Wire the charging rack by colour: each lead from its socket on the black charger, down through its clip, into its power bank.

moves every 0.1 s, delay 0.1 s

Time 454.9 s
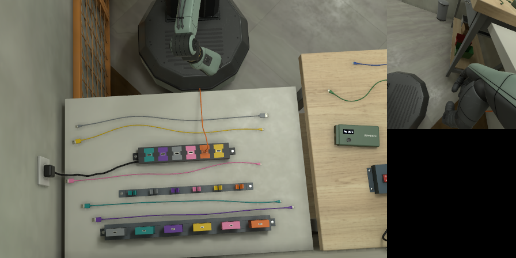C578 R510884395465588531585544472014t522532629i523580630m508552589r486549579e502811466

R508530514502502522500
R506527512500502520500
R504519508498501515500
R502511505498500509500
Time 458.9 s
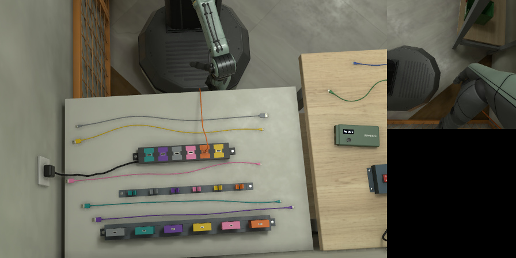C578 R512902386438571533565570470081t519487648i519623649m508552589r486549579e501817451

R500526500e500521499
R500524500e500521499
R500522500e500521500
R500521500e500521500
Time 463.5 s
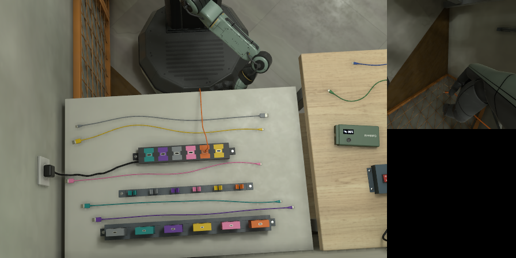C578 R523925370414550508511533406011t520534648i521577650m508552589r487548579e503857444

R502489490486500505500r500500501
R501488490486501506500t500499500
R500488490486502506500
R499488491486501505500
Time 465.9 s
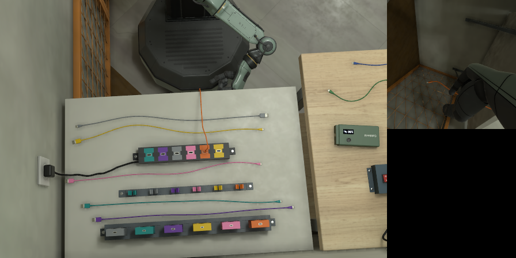C578 R522915378408539495506500400015t519532649i521580650m508553590r487549580e506857457

hold
R501504498504497499500
R502508496509494498500
R502514491515489497500
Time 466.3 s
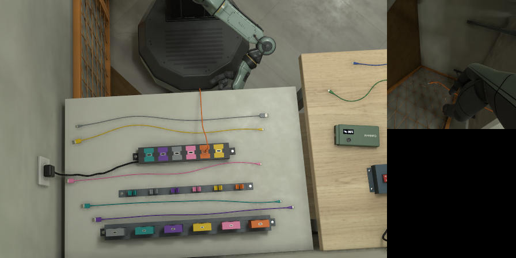C578 R522917377409541494510506401015t519532649i521580650m508553590r487549580e505857457

R502519487520484495500
R503522487522481494500
R504522487522480494500
R498520487519479493500
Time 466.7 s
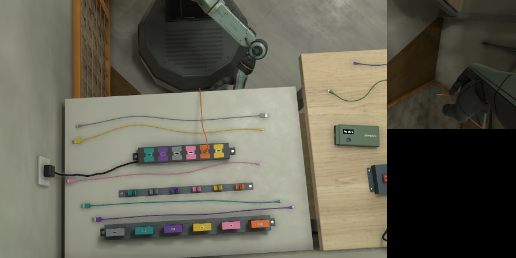C578 R524927370415550485536536414015t519532649i521580650m508553590r487549580e502857460

R490518486515479492500
R480513484509481492500
R473508484503485493500
R474507487499491496500
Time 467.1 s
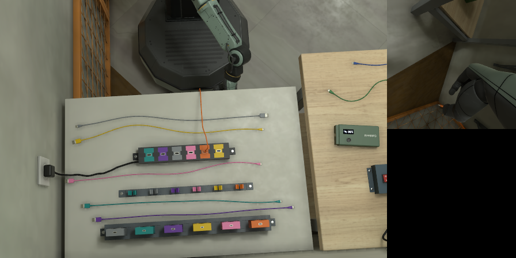C578 R517933363427562472562542434015t519532649i521580650m508553590r487549580e498856467

R480509491498496498500
R486510494
R489509496
R493506497
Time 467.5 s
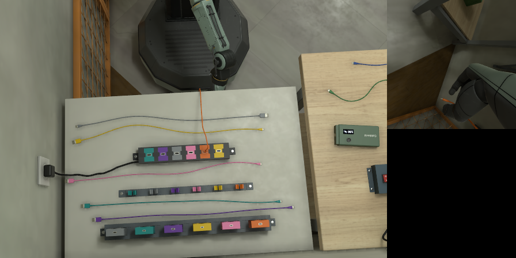C578 R510937359429563468565540435015t519532649i521580650m508553590r487549580e498856469

R496504498
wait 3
Rt500503500i500498500
Rt500505500i500496500
Rt500505500i500496500
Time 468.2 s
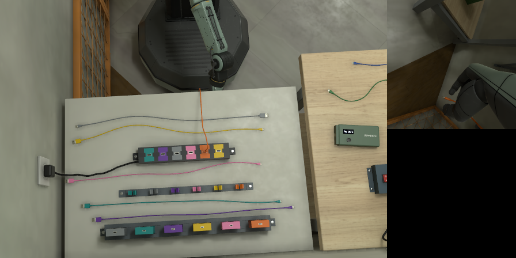C578 R509938359429563468565540435012t520535649i521578650m508553590r487549580e499856468

Rt500504500i500496500
Rt500504500i501496500
Rt500504500i501496500
Rt500504500i501496500
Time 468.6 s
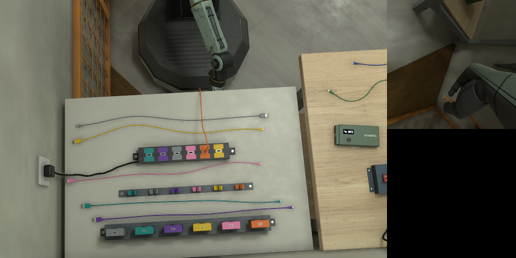C578 R509938359429563468565540435005t520539649i521574650m508553590r487549580e499856468

Rt500504500i500496500
Rt500504500i500496500
Rt500504500i500496500
Rt500504500i501495500
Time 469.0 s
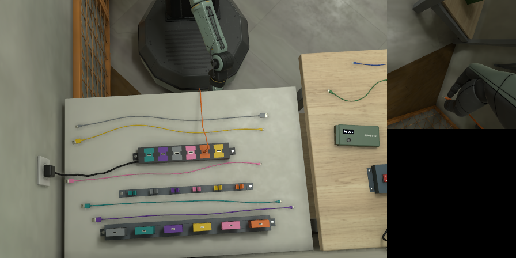C578 R509938359429563468565540435000t520544649i522569650m508553590r487549580e499856468

Rt500505500i501495500
Rt500503499i501497499
Rt500508496i501491496m500499497r500500497
Rt501514494i502485494m500499496r500500496
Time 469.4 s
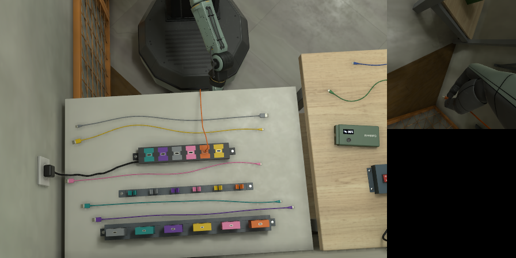C578 R509938359429563468565540435000t520546649i522567651m508553589r487549580e499856468

Rt501515494i502485494
Rm500500496r500500496
R500500501m500500496
Rm500500496r500500497
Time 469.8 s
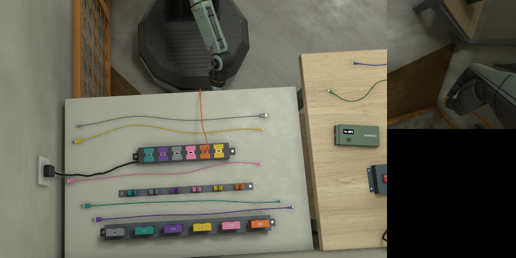C578 R509938359429563468565540435000t519547648i522566650m508552584r487549574e499856468

Rm500500496r500501497
hold
Rm500500496r500501497
hold
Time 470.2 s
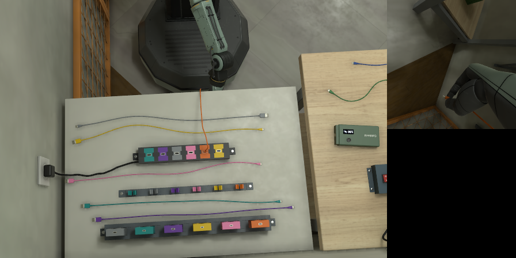C578 R509938359429563468565540435000t519547648i522566650m508552580r487550571e499856468

Rm500501497r500501497
hold
hold
Rm500501499r500501499
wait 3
R499500500498500500500
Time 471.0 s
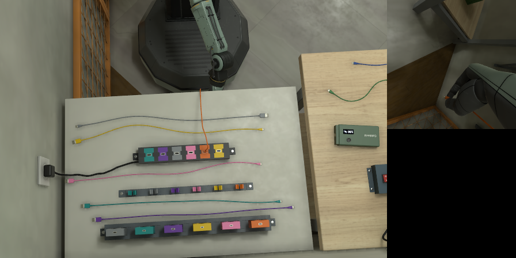C578 R509938359429563468565540435000t519547648i522566650m508554576r487551568e499856468

R499500500494500500500
R500502500490501500500
R500502500486501500500
R500502500485500500500
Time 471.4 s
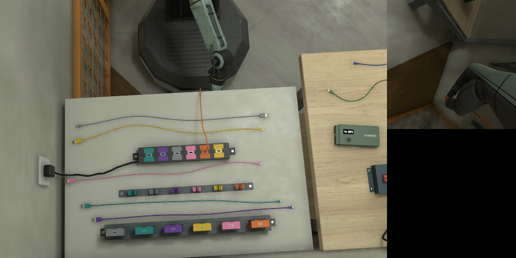C578 R508939359429559462564533430000t519547648i522566650m508554576r487551568e497856471

R500503500486500500500
R500502500487501500500
R500502500487501500500
R500502500487500500500
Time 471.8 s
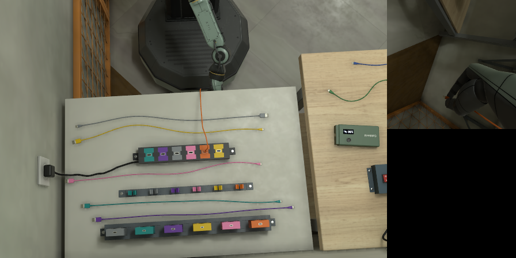C578 R508939358428548450563515424000t519547648i522566650m508554576r487551568e496856472

R500502499487501500500
R500503499486501500500
R500503499485501500500
R500503499485500499500
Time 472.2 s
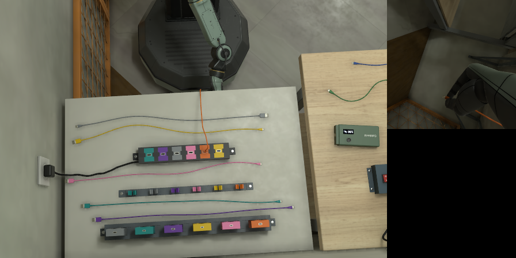C578 R508940358427537442562499422000t519547648i522566650m508554576r487551568e497856468

R500503499486500499500
R500504499488500500500
R500505499492499500500
R500506499495498500500
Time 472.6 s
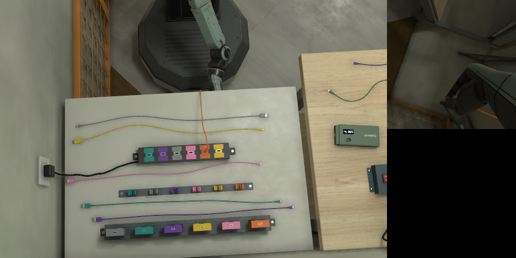C578 R508941357428527436563485423000t519548648i522566650m508554576r487551568e502857459

R499507500497498500500
R499507500498498500500
R499506500498498500500
R500504499
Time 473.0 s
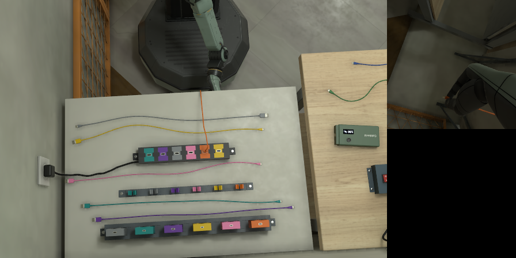C578 R508944357431523432566481427000t519548648i522566650m508554576r487551568e506856453

hold
R500501499500500500500
hold
hold
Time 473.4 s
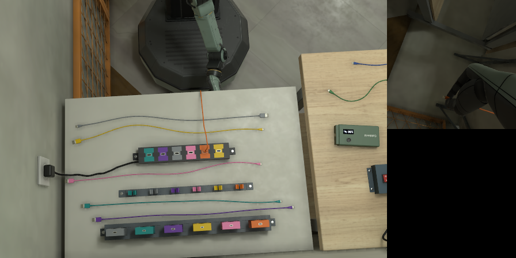C578 R508945357431523431566481427000t519548648i522566650m508554576r487551568e507856451

R500499500
R503493499501503499500
R506487499503507498500
R509484498504508497500
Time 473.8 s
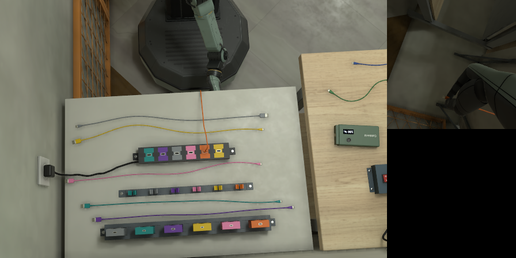C578 R509942356428526436562481423000t519548648i522566650m508554576r487551568e505857456

R512482499505507496500
R513481500506507495500
R513480500506507495500
R513480500506507495500
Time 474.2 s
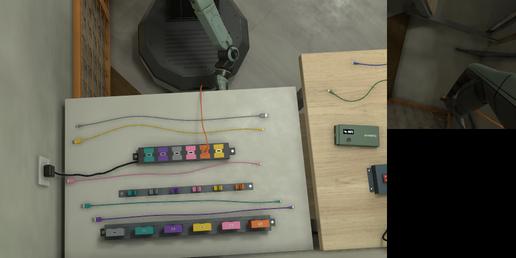C578 R514935357424535445553484416000t519548648i522566650m508554576r487551568e500857462

R513478502507507495500
R513476504510506494500
R513474506511506493500
R513473507512506493500
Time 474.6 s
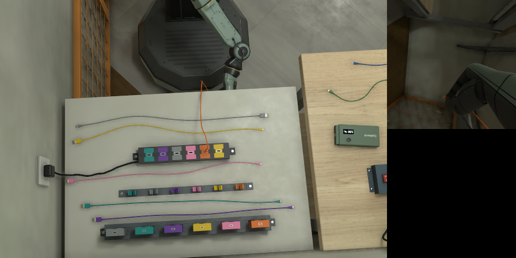C578 R520925358423548458543491410000t519548648i522566650m508554576r487551568e497856465

R512472508513505493500
R509471511516505491500
R505471514519505490500
R503472516520504489500
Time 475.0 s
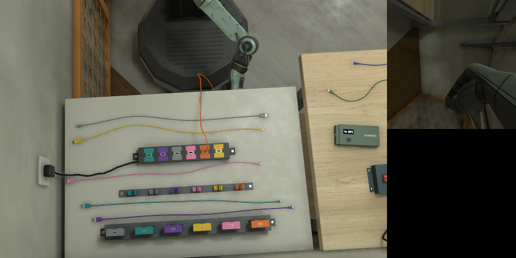C578 R525914364428565477536507407000t519548648i522566650m508554576r487551568e496856467

R501472518521502487500
R499473519523500485500
R498472519522499483500
R497471518519498481500
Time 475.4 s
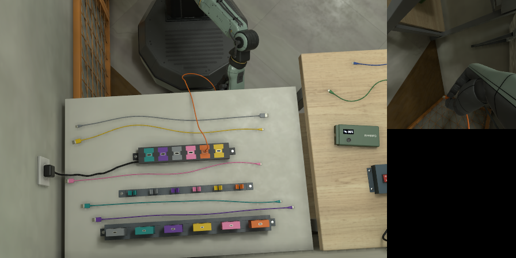C578 R526900374447585504541530414000t519548648i522566650m508554576r487551568e497856468

R496471517516497479500
R495470514512497478500
R495469511509498478500
R495469509507499478500
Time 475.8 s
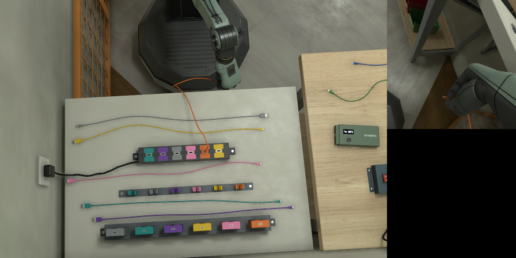C578 R527887382477596518557528422000t519548648i522566650m508554576r487551568e500856469

R494466505505501477500
R493463502502504477500
R494461499502508477500
R499461495503514478500
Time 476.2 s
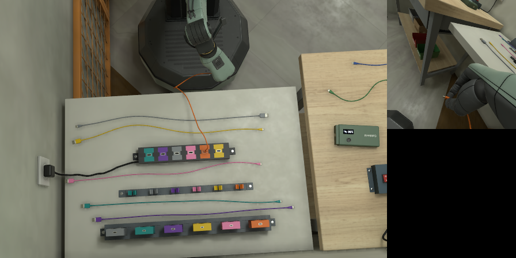C578 R526870383513597520560509421000t519548648i522566650m508554576r487551568e503856467

R503465492505518481500
R505476492506517488500
R505488493506513494500
R503496496504507498500
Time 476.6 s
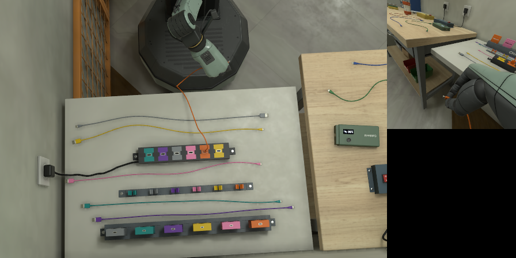C578 R529859381535591520544503410000t519548648i522566650m508554576r487551568e503857464

hold
hold
R500500500
hold
R500497500
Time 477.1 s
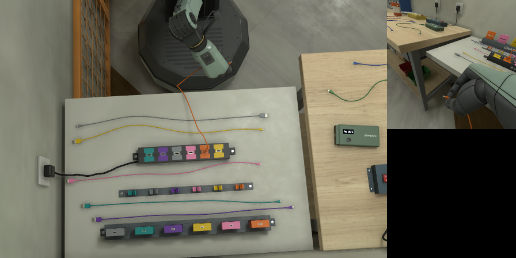C578 R530858380537591521540505409000t519548648i522566650m508554576r487551568e503857463

R500491500e500491500
R500483500e500482500
R500477500e500479499
R500475500e500480497
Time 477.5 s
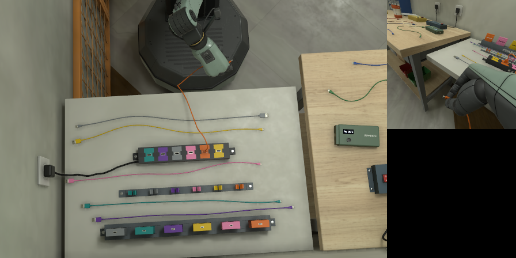C578 R530851380537591521540505409000t519548648i522566650m508554576r487551568e502851463

R500478500e500480499
R500483500e500480502
R500490500e501483505
hold
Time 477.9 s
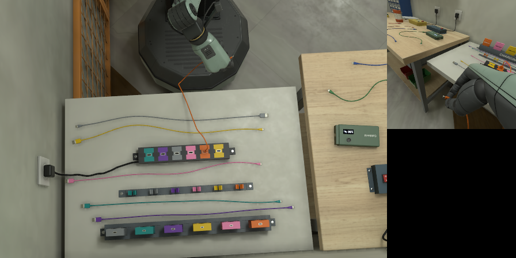C578 R530843380537591521540505409000t519548648i522566650m508554576r487551568e503842463

hold
hold
hold
hold
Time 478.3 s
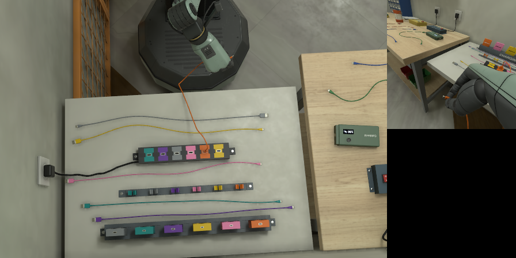C578 R530844380537591521540505409000t519548648i522566650m508554576r487551568e503842463

B503500500
B512500500
B524500500
B535500500
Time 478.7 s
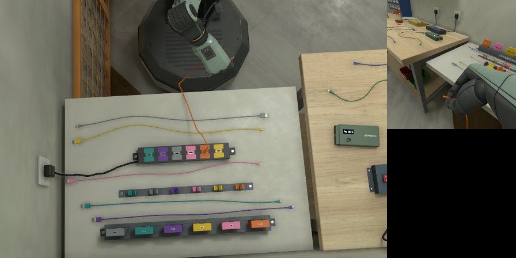C578 R530843374537591521540505408000t519548648i522566650m508554576r487551568e503842458

B544500500
B551500499
B554500499
B553500499
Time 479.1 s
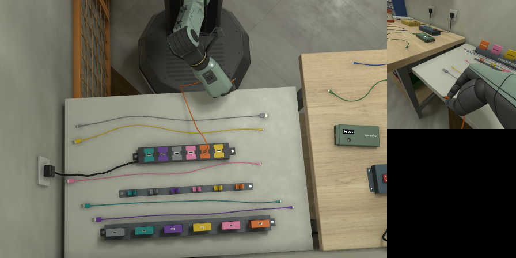C578 R531843353537591521540505408000t519548648i522566650m508554576r487551568e504842436

B550500500
B544500500
B535500500
B523500499
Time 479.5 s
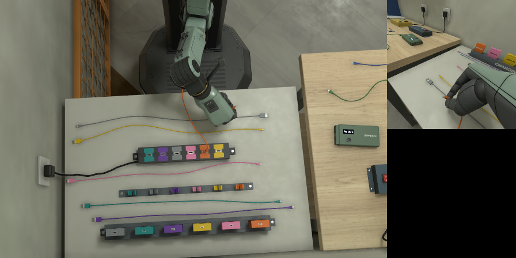C578 R532844333537590522540506408000t519548648i522566650m508554576r487551568e505842417

B511500500
hold
hold
hold
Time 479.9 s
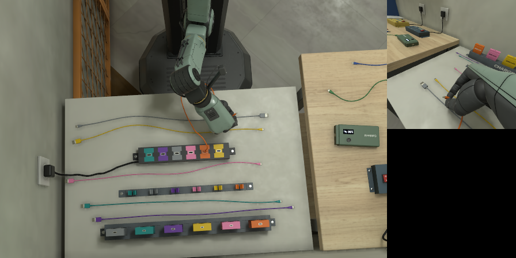C578 R532843331537591521540505408000t519548648i522566650m508554576r487551568e505842414

hold
R504501497502505501500
R509501496505511503500
R514503496507516505500
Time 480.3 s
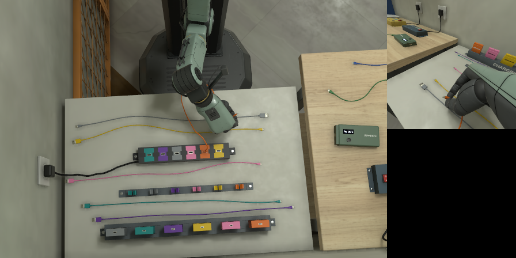C578 R535844330536591522529511405000t519548648i522566650m508554576r487551568e505842414

R517504495507520507500
R517504495506522507500
R514504496503523507500
R512504497501524508500
